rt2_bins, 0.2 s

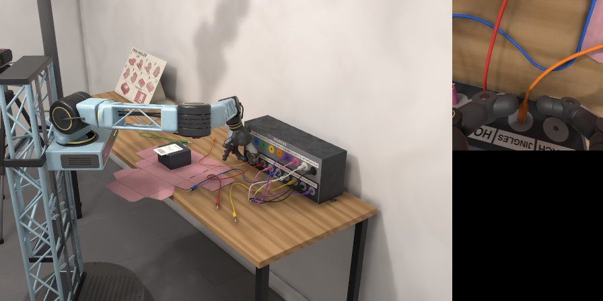R 733 252 45, 30 4 -95, -65 74 -17, 20, tips 0 -23 158, 30 125 157, 0 21 160, -30 124 157. Base. Camera 612 -1929 1112, 1 91 -42, 100 -1 0

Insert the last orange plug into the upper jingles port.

0 123 127 135 128 128 128 222 128 128 128 128 128 128 128 128 128 128 128 128 128 128 128
